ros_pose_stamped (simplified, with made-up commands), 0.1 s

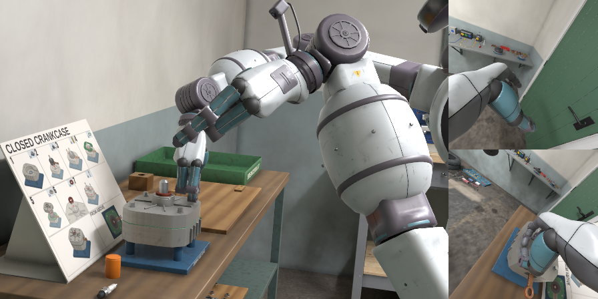R 679 29 982, -1 -1 -100, -5 100 -1, 0, tips 24 45 133, 30 70 136, 9 54 85. L 532 588 1232, 79 5 -61, 9 -100 4, 68, tips 21 2 153, 21 -118 155, 9 -54 93. Base. Camera 271 1553 1380, 21 -96 -17, -97 -23 7
right_pose: {position: {x: 0.6787, y: 0.0291, z: 0.9825}, orientation: {x: 0.025, y: -1.000, z: 0.006, w: 0.004}}
right_gripper: {position: 0.0000}
right_thumb: {thumb_x: 0.0240, thumb_y: 0.0452, thumb_z: 0.1327}
right_index: {index_x: 0.0301, index_y: 0.0699, index_z: 0.1357}
right_middle: {middle_x: 0.0090, middle_y: 0.0541, middle_z: 0.0845}
left_pose: {position: {x: 0.5318, y: 0.5883, z: 1.2322}, orientation: {x: -0.895, y: -0.047, z: -0.443, w: 0.002}}
left_gripper: {position: 0.0681}
left_thumb: {thumb_x: 0.0212, thumb_y: 0.0025, thumb_z: 0.1534}
left_index: {index_x: 0.0211, index_y: -0.1182, index_z: 0.1545}
left_middle: {middle_x: 0.0088, middle_y: -0.0539, middle_z: 0.0929}
base: {forward: 0.0000, left: 0.0000, turn_left: 0.000}

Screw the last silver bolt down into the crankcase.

right_pose: {position: {x: 0.6776, y: 0.0285, z: 0.9815}, orientation: {x: -0.119, y: -0.993, z: 0.003, w: -0.001}}
right_gripper: {position: 0.0005}
right_thumb: {thumb_x: 0.0259, thumb_y: 0.0588, thumb_z: 0.1257}
right_index: {index_x: 0.0303, index_y: 0.0556, index_z: 0.1271}
right_middle: {middle_x: 0.0090, middle_y: 0.0541, middle_z: 0.0816}
left_pose: {position: {x: 0.5319, y: 0.5892, z: 1.2316}, orientation: {x: -0.895, y: -0.047, z: -0.443, w: 0.002}}
left_gripper: {position: 0.0678}
left_thumb: {thumb_x: 0.0212, thumb_y: 0.0015, thumb_z: 0.1534}
left_index: {index_x: 0.0212, index_y: -0.1178, index_z: 0.1542}
left_middle: {middle_x: 0.0088, middle_y: -0.0539, middle_z: 0.0930}
base: {forward: 0.0000, left: 0.0001, turn_left: 0.000}
